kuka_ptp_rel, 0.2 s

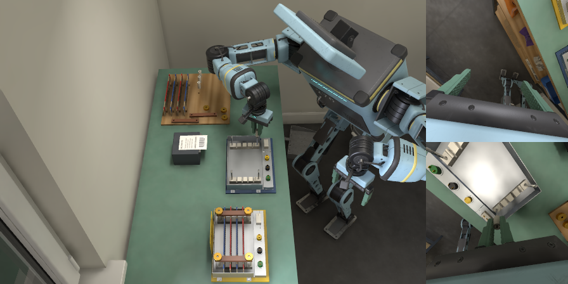R joints 116 39 -79 123 92 -99 66, 411 -141 111, 0 -1 -100, 31 -95 1, 14. L joints 141 65 -92 117 106 -101 54, 430 317 201, -1 -1 -100, 0 -100 1, 110. Torso joints 355. Base. Camera 1243 713 1445, -38 -53 -76, -76 64 -7

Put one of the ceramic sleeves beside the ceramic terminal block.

R: PTP_REL {A1 -0.09, A2 0.02, A3 -0.08, A4 -0.06, A5 -0.14, A6 0.08, A7 -0.09}
R: GRIP(0.0)
